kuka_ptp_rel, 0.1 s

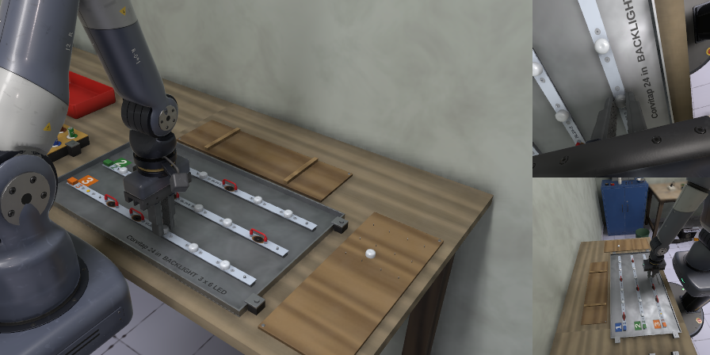R joints -4 36 125 1 19 -86, 328 19 22, 0 0 -100, -100 1 0, 15. Torso joints 533. Base. Camera -195 -599 640, 67 50 -55, 60 -80 1

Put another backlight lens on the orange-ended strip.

PTP_REL {A1 -0.04, A2 0.47, A3 -0.05, A4 0.01, A5 -0.42, A6 0.02}
GRIP(0.0)
